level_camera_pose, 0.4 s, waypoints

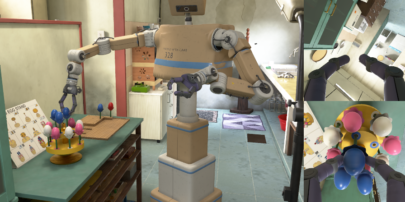R -464 433 1623, -17 95 -26, 87 3 -49, 35, tips 0 -26 146, 0 26 147. L 82 224 1142, -66 14 -73, 68 52 -52, 16, tips 0 16 146, 0 -16 147. Base. Camera 691, 0 23 97, 100 1 0
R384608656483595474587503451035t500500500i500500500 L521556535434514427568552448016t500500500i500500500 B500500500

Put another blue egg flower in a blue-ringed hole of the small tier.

R384608656483595474587502451050t500492500i500507500 L520556535
